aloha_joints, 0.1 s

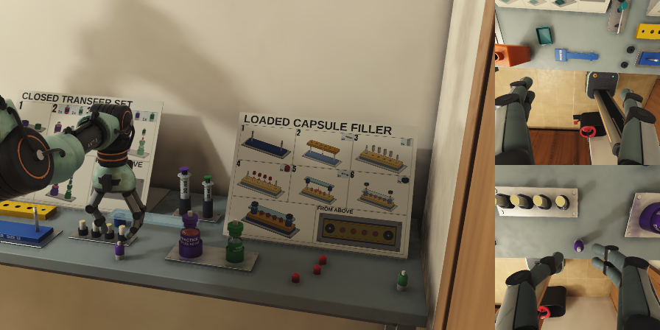R joints -3 22 95 21 -92 87, 405 -356 71, 0 0 -100, 8 -100 0, 41, tips 0 -30 145, 12 28 146, -12 29 146. L joints -35 138 121 -67 36 -55, 411 362 316, 0 0 -100, 0 -100 0, 126, tips 0 75 145, 12 -74 147, -12 -74 147. Torso joints 932. Base. Camera -577 -864 604, 92 21 -34, 23 -97 2
[-0.618, 2.413, 2.104, -1.172, 0.630, -0.958, 1.00, 0.000, 0.075, 0.145, 0.012, -0.074, 0.147, -0.012, -0.074, 0.147, -0.045, 0.375, 1.661, 0.373, -1.608, 1.527, 0.33, 0.000, -0.030, 0.145, 0.012, 0.028, 0.146, -0.012, 0.029, 0.146, 0.932, 0.000, 0.000, 0.000]

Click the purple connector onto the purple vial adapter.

[-0.618, 2.414, 2.104, -1.171, 0.629, -0.959, 1.00, 0.000, 0.075, 0.145, 0.012, -0.074, 0.147, -0.012, -0.074, 0.147, -0.043, 0.367, 1.632, 0.363, -1.583, 1.516, 0.28, 0.000, -0.025, 0.145, 0.012, 0.024, 0.146, -0.012, 0.024, 0.146, 0.932, 0.000, 0.000, 0.000]
